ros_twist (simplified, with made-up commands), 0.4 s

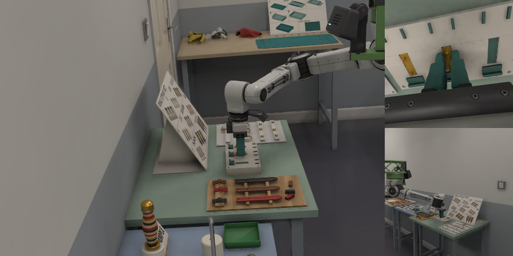R 829 85 36, 0 0 -100, -22 98 0, 13. Base. Camera 489 1775 805, 27 -89 -36, -96 -26 -9

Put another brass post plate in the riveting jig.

twist: {linear: {x: 0.000, y: 0.000, z: 0.000}, angular: {x: 0.00, y: 0.00, z: 0.00}}
gripper: {position: 0.028}
cmd_vel: {linear: {x: 0.000, y: 0.000}, angular: {z: 0.000}}
